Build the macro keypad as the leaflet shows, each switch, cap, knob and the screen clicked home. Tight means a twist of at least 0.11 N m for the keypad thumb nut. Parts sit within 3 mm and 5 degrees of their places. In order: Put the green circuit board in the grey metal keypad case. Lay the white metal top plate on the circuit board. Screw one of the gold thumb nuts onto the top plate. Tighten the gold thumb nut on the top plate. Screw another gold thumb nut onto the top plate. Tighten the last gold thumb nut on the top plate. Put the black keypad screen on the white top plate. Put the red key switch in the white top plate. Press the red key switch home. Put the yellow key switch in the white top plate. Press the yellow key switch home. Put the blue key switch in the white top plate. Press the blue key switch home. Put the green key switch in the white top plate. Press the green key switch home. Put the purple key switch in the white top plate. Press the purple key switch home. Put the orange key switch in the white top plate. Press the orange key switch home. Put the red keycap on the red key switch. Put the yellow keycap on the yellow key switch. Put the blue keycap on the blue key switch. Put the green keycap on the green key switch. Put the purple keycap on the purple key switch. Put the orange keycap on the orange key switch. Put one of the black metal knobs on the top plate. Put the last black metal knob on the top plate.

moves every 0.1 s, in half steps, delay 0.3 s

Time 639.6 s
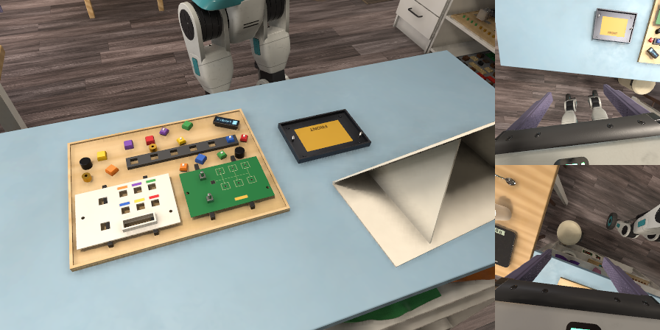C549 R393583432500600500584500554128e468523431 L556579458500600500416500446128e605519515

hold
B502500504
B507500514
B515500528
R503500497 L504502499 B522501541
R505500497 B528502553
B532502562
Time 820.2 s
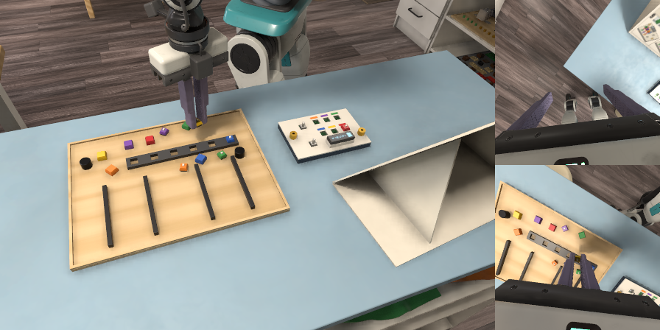C549 R478619384499600499576501565015e540513392 L628579477500600500458500409128e638519551

R586492507500458500500
R586494509500458500500
R586494509502460500500
R586496509502460498500
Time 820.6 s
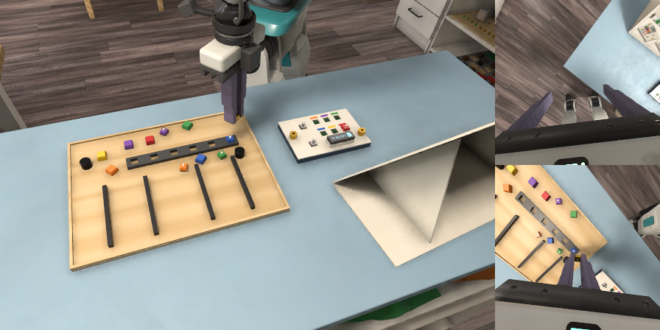C549 R497617386500600500552500585015e555507401 L628579477500600500458500409128e638519551

R586498509500460498500
R586498507500460500500
R586498507500460500500e536488561
R586500509502458500500
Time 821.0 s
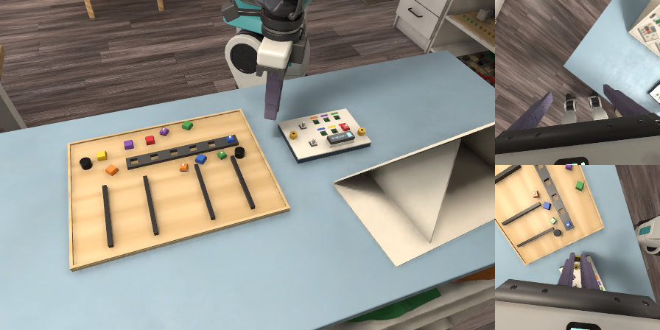C549 R516616388500600500523500597015e568504414 L628579477500600500458500409128e638519551

R584500508502458498500
R579504507500460498500
R569512507500464500500
R550528505500476500500
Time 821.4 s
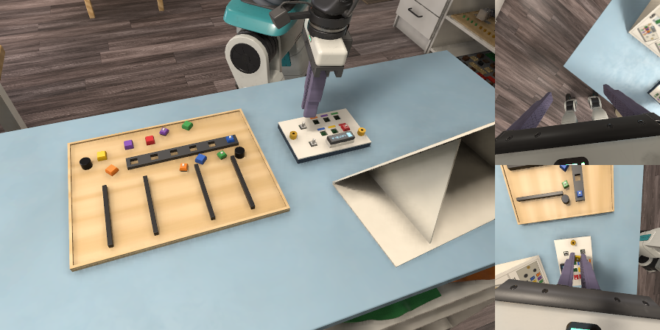C549 R535616390499600500491500600015e577501429 L628579477500600500458500409128e638519551

R530542504500490498500
R513546501
R502540500
R500524498500500500500
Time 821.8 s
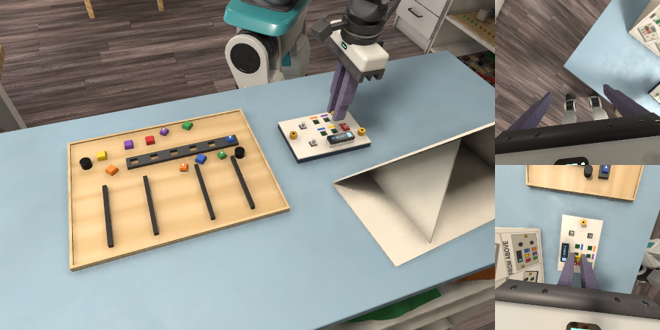C549 R548620391499600500469500595015e582504438 L628579477500600500458500409128e638519551

R500508500
hold
hold
R500504498
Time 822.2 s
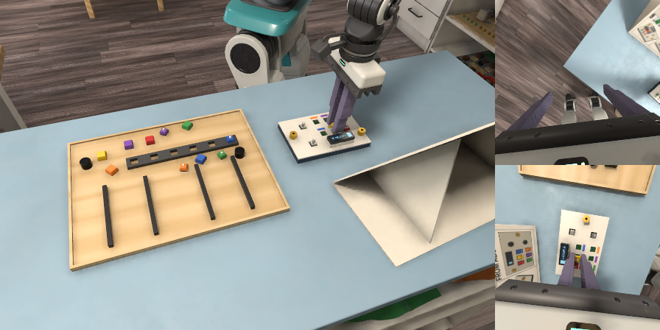C549 R549627391500600500469500595015e583509435 L628579477500600500458500409128e638519551

R500508498
R500510500
R500510500
R500510500e496502491
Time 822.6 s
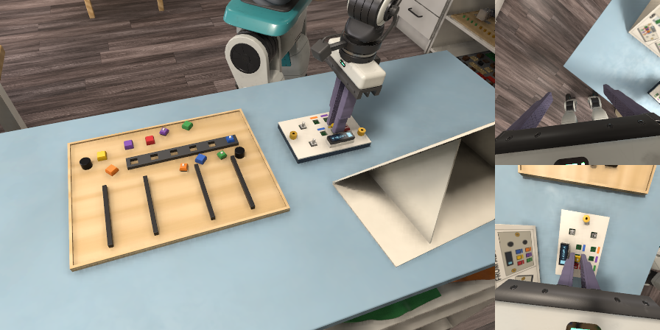C549 R549628391500600500469500595015e583509435 L628579477500600500458500409128e638519551

R500510500
hold
hold
hold
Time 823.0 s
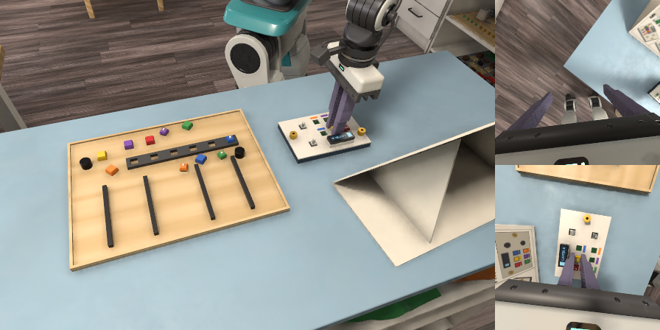C549 R549630391500600500469500595015e583510434 L628580477500600500458500409128e638519551

hold
R498502500500500500510
R498502500500500500505
hold
R500502500
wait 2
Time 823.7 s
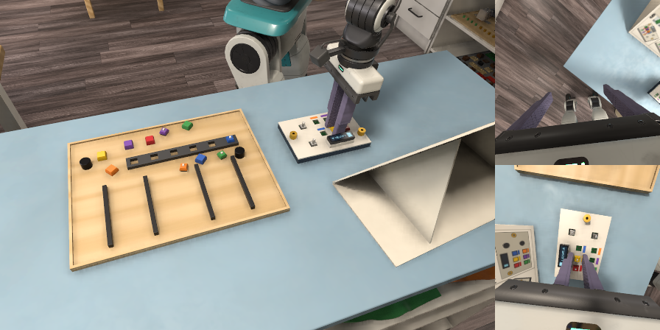C549 R549630391500600500469500595025e583510434 L628579477500600500458500409128e638519551

hold
R500500500
R500498500
hold
R500498500
R500498500500500500497
hold
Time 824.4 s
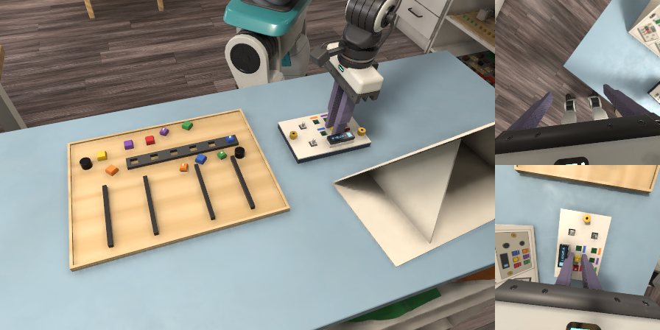C549 R549630391500600500469500595020e583510434 L628579477500600500458500409128e638519551

hold
hold
R500500500500500500497
hold
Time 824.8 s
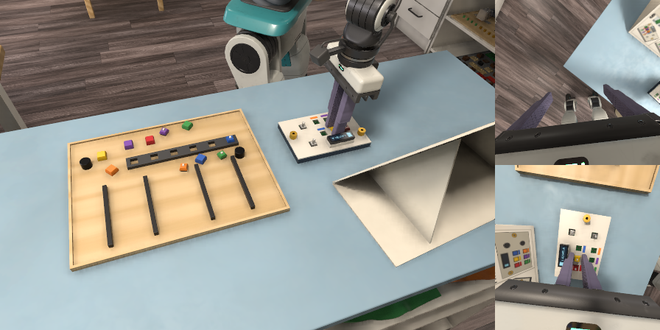C549 R549630391500600500469500595020e583510434 L628579477500600500458500409128e638519551

hold
hold
R500502500500500500504
hold
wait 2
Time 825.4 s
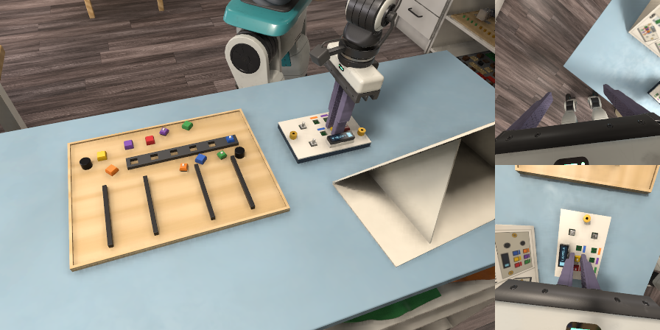C549 R549630391500600500469500595016e583510434 L628579477500600500458500409128e638519551

hold
hold
hold
hold
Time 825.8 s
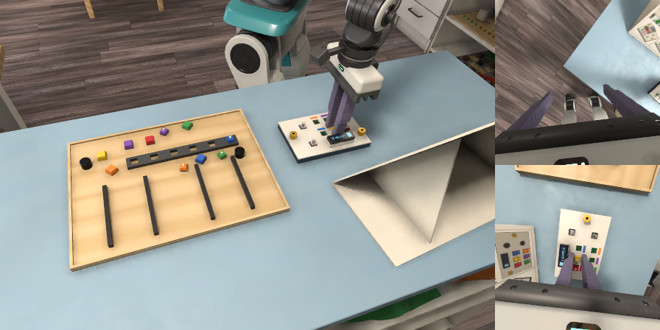C549 R549630391500600500469500595020e583510434 L628579477500600500458500409128e638519551

hold
hold
R500500500500500500497
hold
R500500500500500500496
hold
hold
R500500500500500500497
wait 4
R500500500500500500504
hold
hold
hold
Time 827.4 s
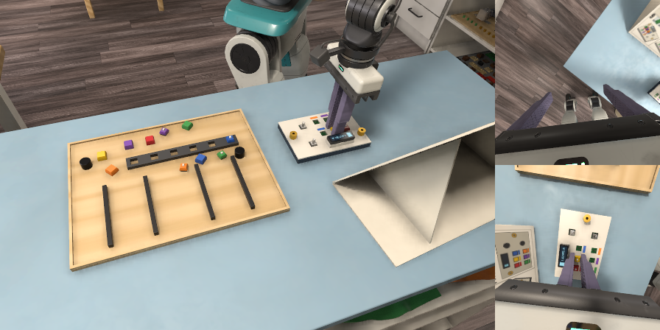C549 R549630391500600500469500595015e583510434 L628579477500600500458500409128e638519551

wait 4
R500500500500500500497
R500500500500500500496
hold
hold
R500500500500500500497
hold
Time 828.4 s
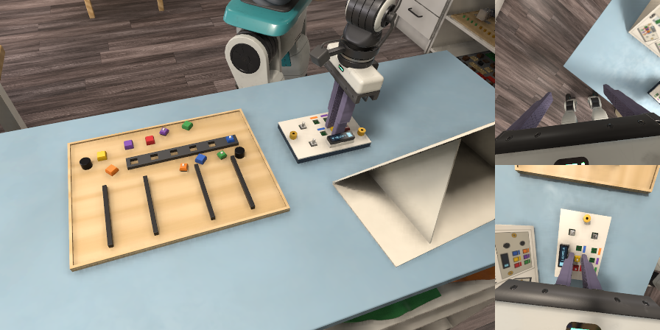C549 R549630391500600500469500595019e583510434 L628579477500600500458500409128e638519551

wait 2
R500500500500500500492
R500500500500500500492
R500500500500500500493
hold
R500506500
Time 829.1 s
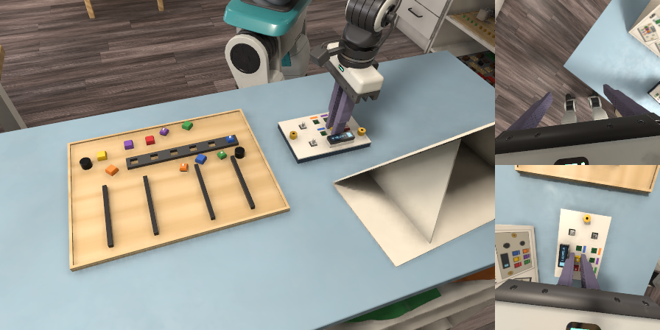C549 R549630391500600500469500595015e583510434 L628579477500600500458500409128e638519551

R500514500
R500520500
R500524500
hold
R500522500
R500508500
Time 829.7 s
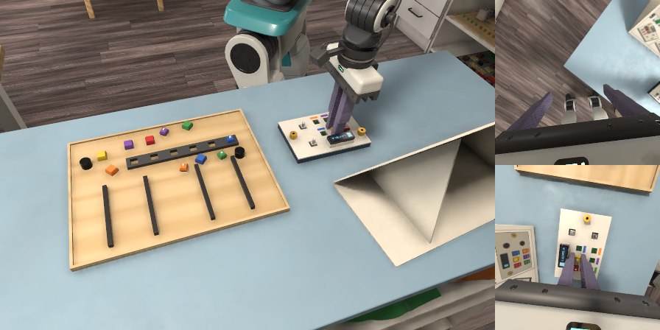C549 R549630391500600500469500595015e583511433 L628579477500600500458500409128e638519551

R500496500
R500494500
hold
hold
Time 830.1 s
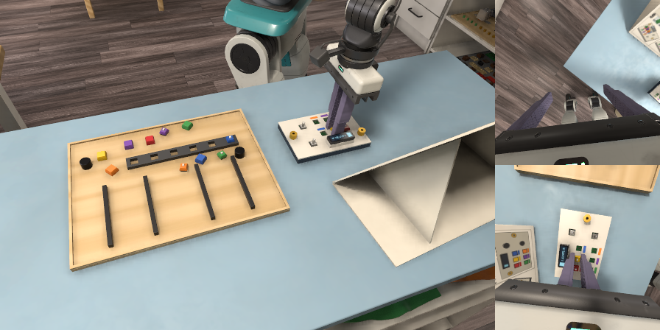C549 R549630391500600500469500595015e583511433 L628580477500600500458500409128e638520551

hold
hold
hold
R500502500
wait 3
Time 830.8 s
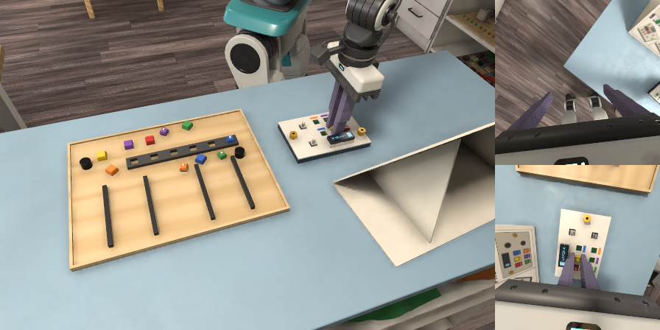C549 R549629391500600500469500595015e583510434 L628579477500600500458500409128e638519551

R500492500
R500484500
R500488502
hold
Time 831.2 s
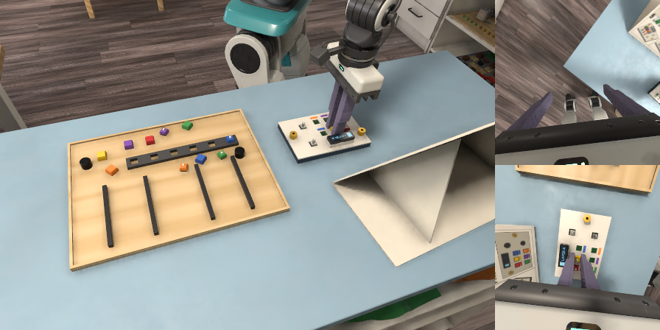C549 R549629391500600500469500595015e583510434 L628579477500600500458500409128e638519551

R500500500
hold
hold
R500502498
R500506498
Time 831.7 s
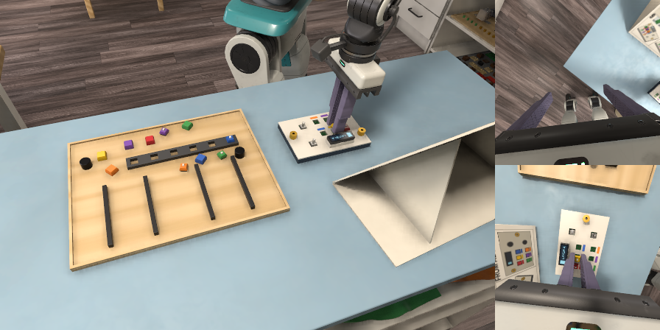C549 R549627391500600500469500595015e583509435 L628579477500600500458500409128e638519551

R500508500
R500510500
R500510500
R500508500
R500506500
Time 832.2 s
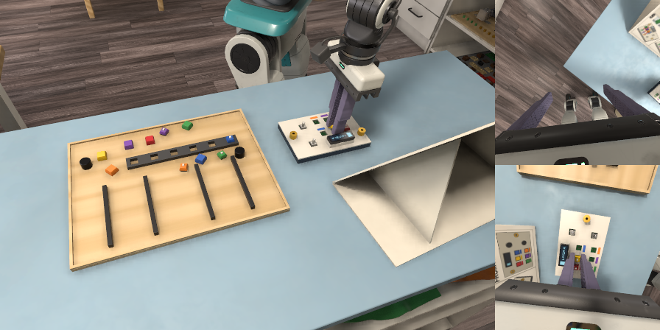C549 R549629391500600500469500595015e583510434 L628579477500600500458500409128e638519551

hold
hold
R500502500500500500510
R500502500500500500505
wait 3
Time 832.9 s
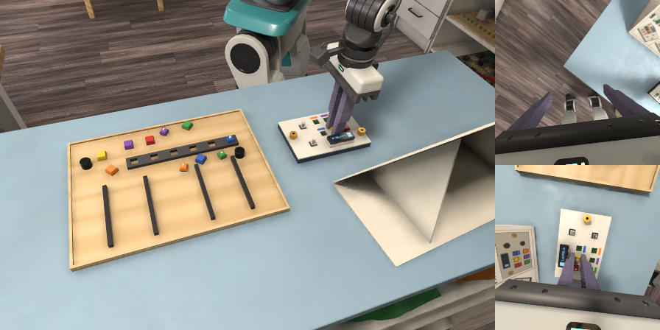C549 R549630391500600499469500595015e583511434 L628579477500600500458500409128e638519551

hold
R500502500
R500504500
hold
R500506500
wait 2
R500500500
R500498500
R500496500
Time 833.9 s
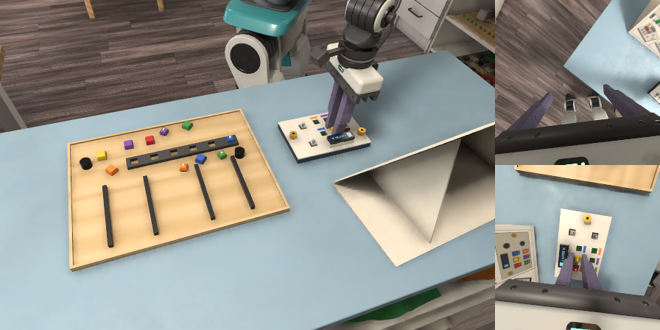C549 R549630391500600500469500595020e583511434 L628579477500600500458500409128e638519551

hold
hold
R500500500500500500497
R500500500500500500496
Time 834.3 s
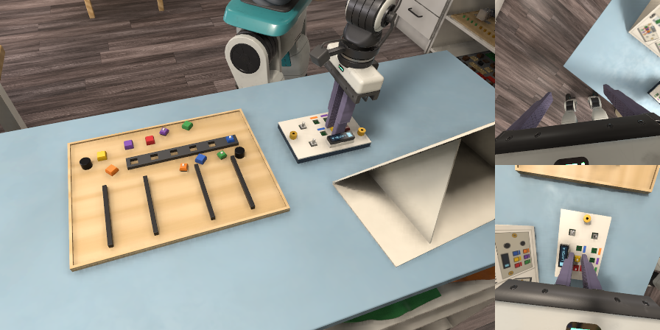C549 R549630391500600500469500595020e583511434 L628579477500600500458500409128e638519551

hold
hold
hold
R500500500500500500497
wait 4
R500502500500500500492
R500502500500500500492
R500500500500500500493
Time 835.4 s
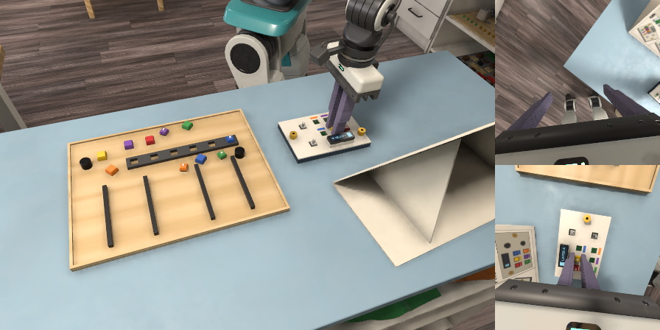C549 R549630391500600499469500595015e583510434 L628579477500600500458500409128e638519551

R500502500
R500508500
R500514500
R500520500
R500524500
hold
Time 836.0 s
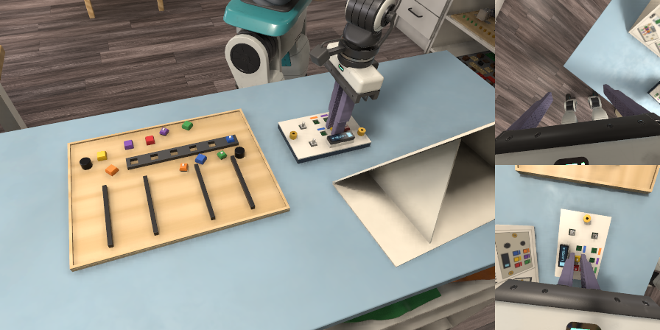C549 R549630391500600499469501595015e583511434 L628579477500600500458500409128e638519551

R498520500
R498508500
R498494500
R500490500
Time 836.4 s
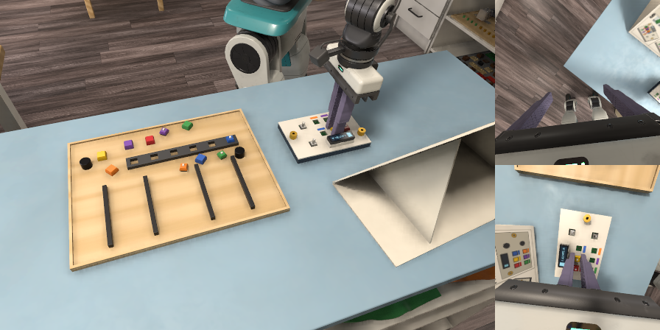C549 R549630391500600499469501595015e583511433 L628579477500600500458500409128e638519551

hold
R500492500
hold
hold
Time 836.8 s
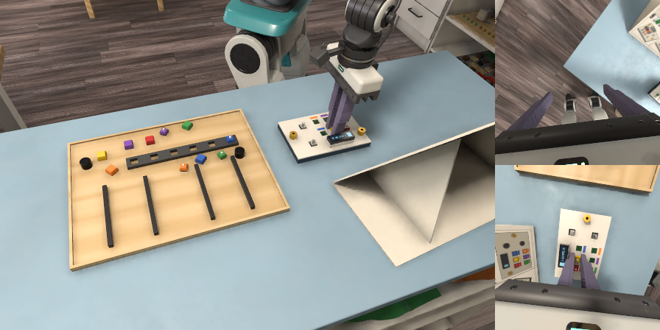C549 R549630391500600500469500595015e583511434 L628580476500600500458500409128e638519551

R500494500
hold
hold
R500494500500500500510
R500494500500500500507
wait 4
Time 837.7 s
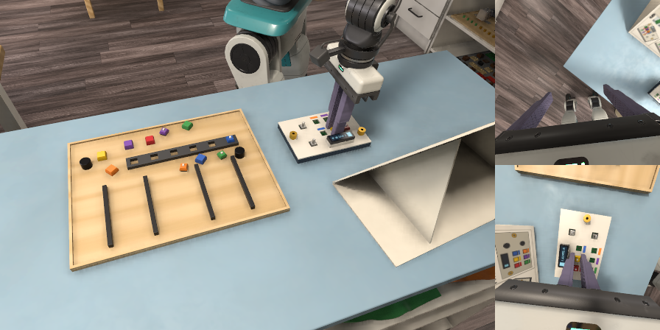C549 R549630391500600500469500595015e583511434 L628579477500600500458500409128e638519551

R498490500
R496468501
R481452498500500500504
R456448496e479460488
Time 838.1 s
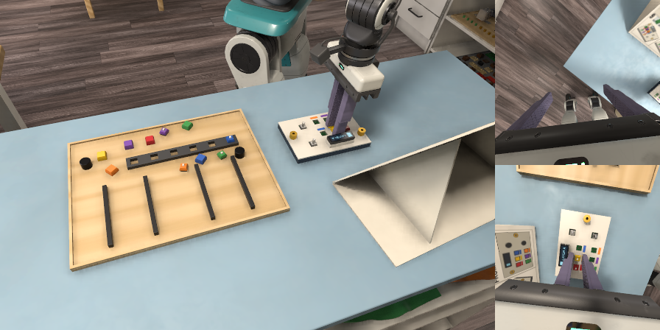C549 R549629391500600499469501595022e583510434 L628579477500600500458500409128e638519551

R428460490
R409480486
R398496486
R396502486
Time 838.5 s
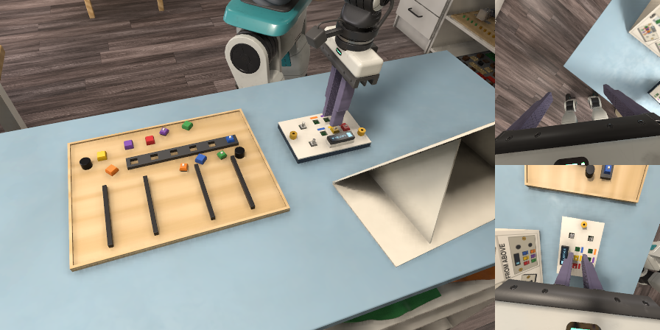C549 R544620391500600499469501595022e581504435 L628580477500600500458500409128e638519551

R396504486
R396506486
R396510486
R398510484500498500500
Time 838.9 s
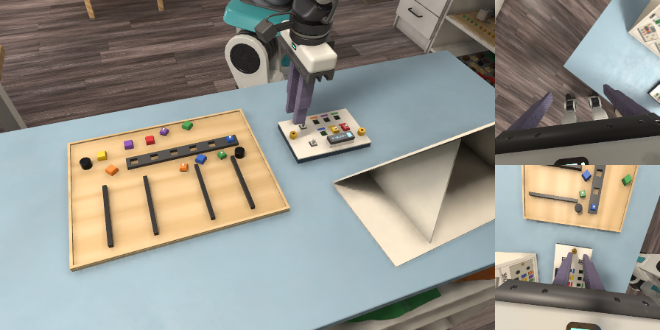C549 R523617388500600500469500595026e572503419 L628579477500600500458500409128e638519551

R417514488
R449522493e455516465
R474520496
R493510497
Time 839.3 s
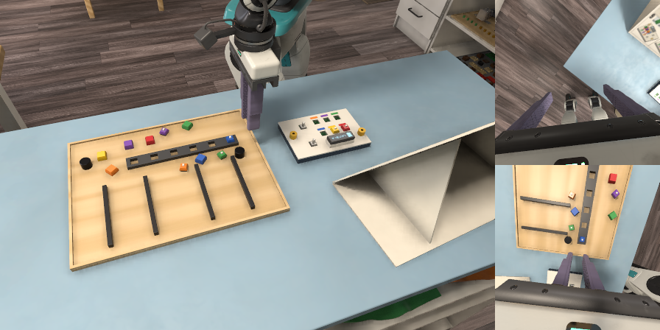C549 R500619384501600500468500595026e557507403 L628579477500600500458500409128e638519551

hold
hold
hold
R500516502500496502500
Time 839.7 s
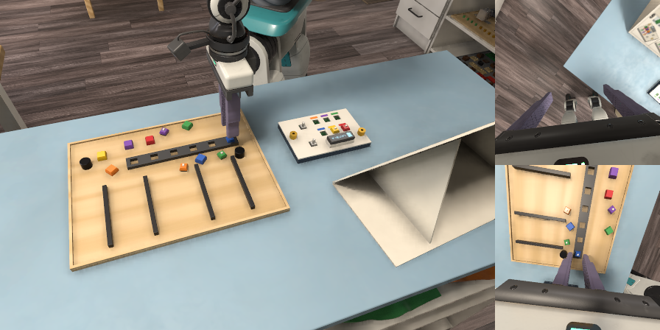C549 R492623383501600500468500595026e550510398 L628579477500600500458500409128e638520551

R498532502498492502500
R498536502
R500530500
R502518500
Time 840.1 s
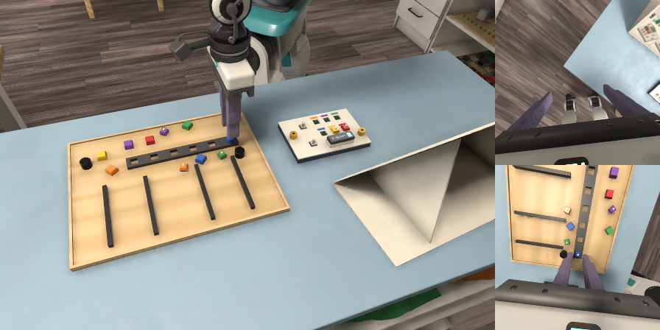C549 R493624384500600500467500594026e551511398 L628579477500600500458500409128e638519551

R500508500
hold
hold
R500500500500500500497
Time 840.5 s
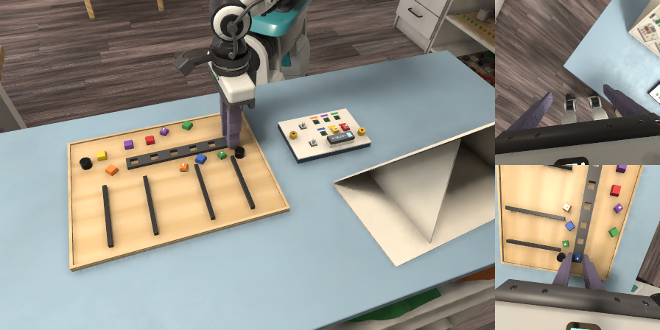C549 R493631384499600499465500594026e549514396 L628579477500600500458500409128e638519551

hold
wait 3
R500502498500500500497
hold
R500500500500500500497
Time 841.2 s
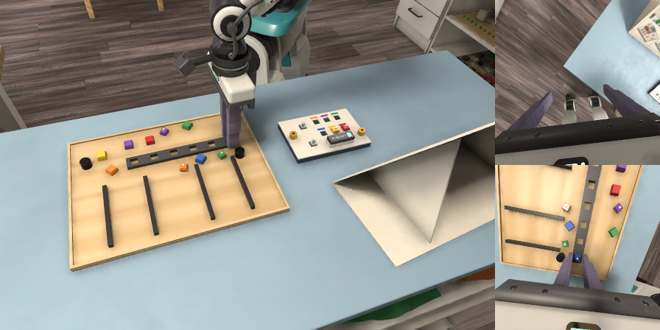C549 R493631384499600499465500594023e549514396 L628579477500600500458500409128e638519551

hold
R500500500500500500497
hold
hold
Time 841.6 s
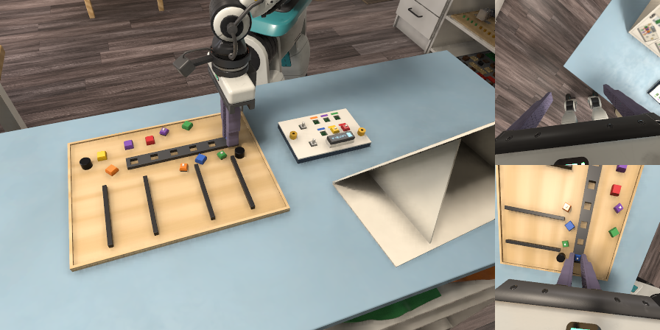C549 R493631384499600500465500594017e549514396 L628579477500600500458500409128e638519551

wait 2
R500492500500500500492
R500480500500500500492
R506464501500500500493
R517454502
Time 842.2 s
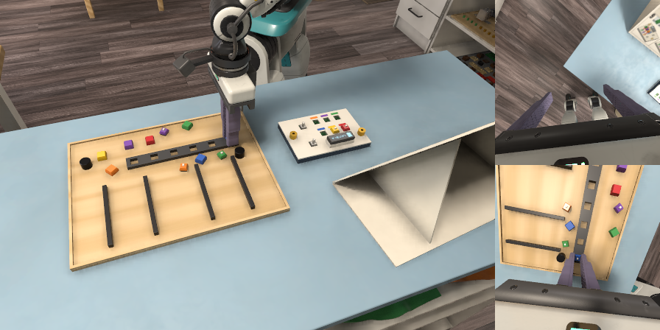C549 R493631384499600500465500594015e549514396 L628579477500600500458500409128e638519551

R548454505
R580462509502502500500
R599474512
R605484513500504498500
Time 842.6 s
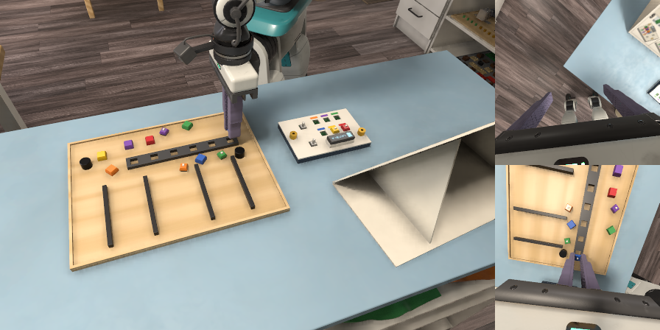C549 R494624384499600499465500594015e552510399 L628579477500600500458500409128e638519551

R607488513
R607492513502502498500
R605496513502502500500
R599504511e538496569
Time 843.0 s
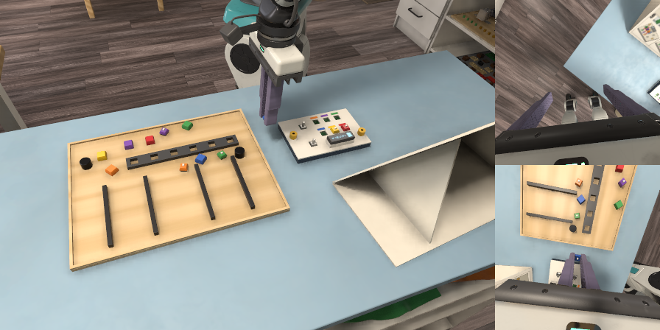C549 R514617386499600499467500594015e567504414 L628579477500600500458500409128e638519551

R574524508500502500500
R544542504
R519548502
R506542499
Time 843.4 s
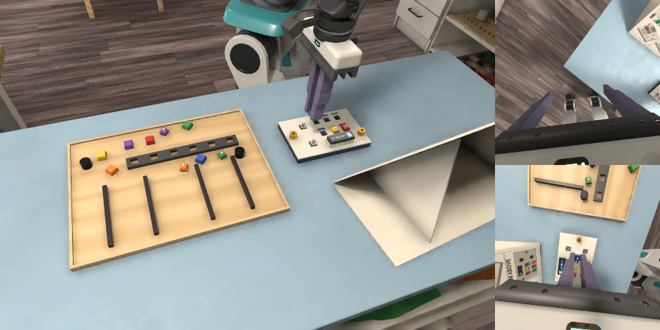C549 R537617389499600500468500595015e579502431 L628579477500600500458500409128e638519551

R500526500500500498500
hold
hold
hold
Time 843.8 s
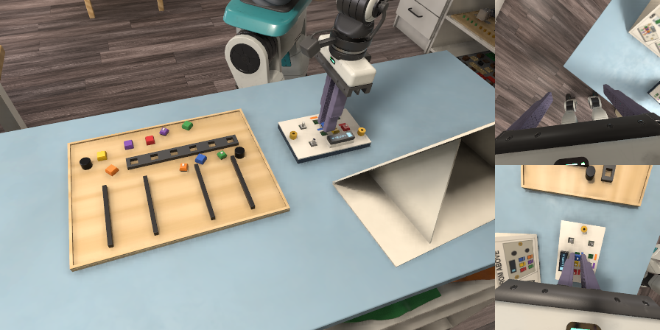C549 R543626390499600500469500595015e581508431 L628579477500600500458500409128e638519551

R500504498
R500508498
R498510498
R498508500
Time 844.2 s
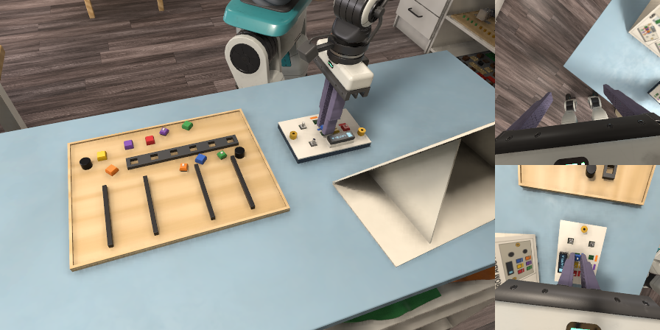C549 R543627390500600500469500595015e581509430 L628579477500600500458500409128e638519551

R500508500
R500510500
hold
hold
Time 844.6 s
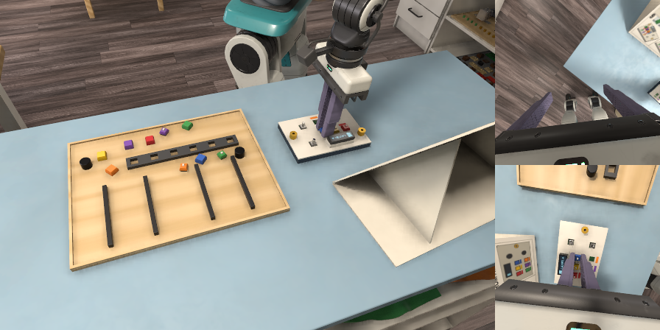C549 R543629389500600500469500595015e581510430 L628579477500600500458500409128e638519551

R500504500
R500498500
R500492500
R500488500
